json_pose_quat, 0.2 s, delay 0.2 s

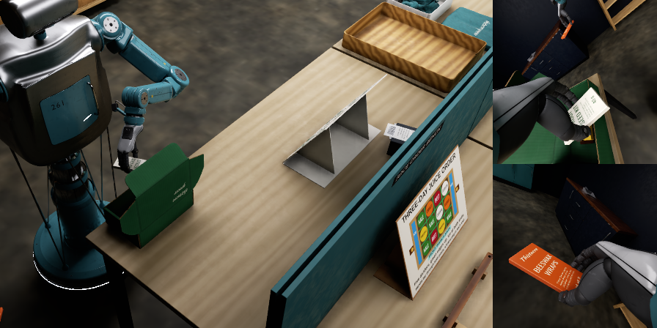R 449 -651 955, 14 12 -98, 68 -73 1, 53, tips 14 11 124, 22 78 126, 4 80 125. L 374 33 965, 10 4 -99, -44 90 0, 50, tips 15 -14 124, 22 -79 125, 4 -79 125. Base. Camera 1457 -766 2300, -42 56 -71, 77 64 4
{"right": {"position": [0.449, -0.651, 0.955], "rotation": [0.030, -0.926, -0.367, -0.090], "gripper": 0.053, "thumb": [0.014, 0.011, 0.124], "index": [0.022, 0.078, 0.126], "middle": [0.004, 0.080, 0.125]}, "left": {"position": [0.374, 0.033, 0.965], "rotation": [0.052, -0.226, 0.973, 0.011], "gripper": 0.050, "thumb": [0.015, -0.014, 0.124], "index": [0.022, -0.079, 0.125], "middle": [0.004, -0.079, 0.125]}, "base": [0.000, 0.000, 0.000]}

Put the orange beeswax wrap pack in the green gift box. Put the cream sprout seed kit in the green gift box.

{"right": {"position": [0.453, -0.582, 0.950], "rotation": [0.036, -0.898, -0.430, -0.087], "gripper": 0.038, "thumb": [0.016, 0.025, 0.123], "index": [0.021, 0.068, 0.124], "middle": [0.004, 0.076, 0.124]}, "left": {"position": [0.395, 0.027, 0.952], "rotation": [0.050, -0.344, 0.938, 0.017], "gripper": 0.035, "thumb": [0.015, -0.027, 0.123], "index": [0.021, -0.070, 0.125], "middle": [0.004, -0.073, 0.124]}}
